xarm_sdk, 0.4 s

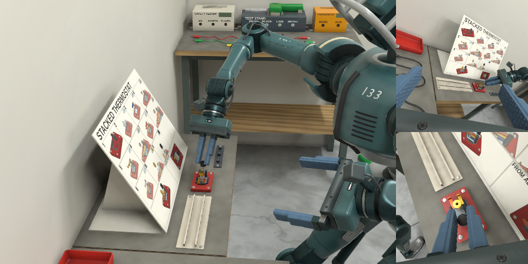R 452 -183 64, 39 51 -77, 80 -60 0, 15. L 414 292 269, 60 -77 -23, -67 -64 37, 110. Base. Camera 757 943 754, -22 -86 -46, -96 26 -2
right.set_servo_cartesian([452.1, -182.7, 63.9, 179.8, -40.0, 53.2])
right.set_gripper_position(113)
left.set_servo_cartesian([414.4, 291.7, 268.7, 121.5, -63.9, 9.0])
left.set_gripper_position(850)
base.move(0.0, 0.0, 0.0)

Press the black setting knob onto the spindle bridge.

right.set_servo_cartesian([453.2, -180.7, 57.0, 179.8, -40.0, 53.2])
right.set_gripper_position(73)
